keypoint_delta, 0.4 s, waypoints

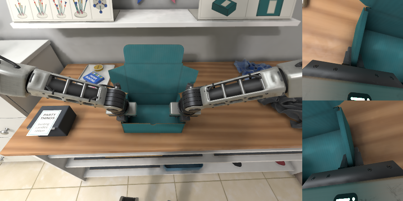R 128 477 342, 0 92 39, 100 0 0, 13. L -111 475 343, 0 92 40, 100 0 -1, 9. Base. Head 4 48. Camera 497, 0 74 67, 100 0 0

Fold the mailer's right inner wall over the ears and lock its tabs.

R503519500502498506502498506 L500502499497497507506497507 B500500500
